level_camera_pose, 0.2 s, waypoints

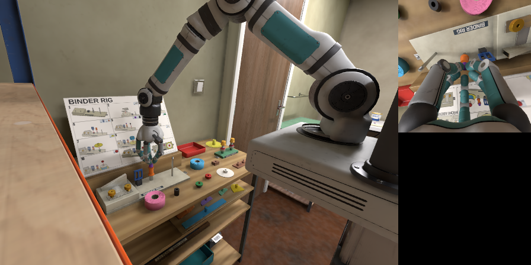R -173 350 672, 0 100 0, -91 0 43, 17, tips 0 -16 147, 16 -5 146, 10 14 147, -10 14 147, -16 -5 147. Base. Camera 458, 2 31 95, 100 -7 0
R457587418500600500409500543017t500500500i500500500m500500500r500500500l500500500 B500500500

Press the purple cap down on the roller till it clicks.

R457587418500600500409500543008t500505500i496502500m497496500r503496500l505502500
